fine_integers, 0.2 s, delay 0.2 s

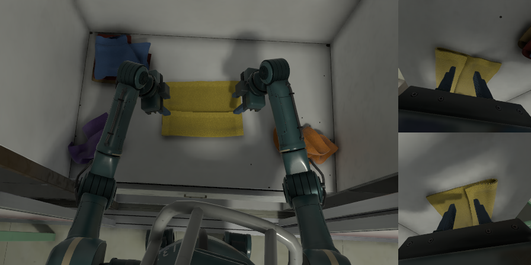R 546 -92 836, -8 35 -93, -99 -8 6, 42. L 529 119 839, -1 -33 -94, 99 9 -5, 42. Base. Camera 146 14 1916, 27 0 -96, 5 -100 1
54595,-9233,83573,-21284,19799,4452,4223,52903,11892,83931,19511,21501,-3780,4236,0,0,0

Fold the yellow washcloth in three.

56800,-8744,86441,-21816,20075,3147,4624,55025,11873,86794,19867,21818,-2658,4636,23,5,0
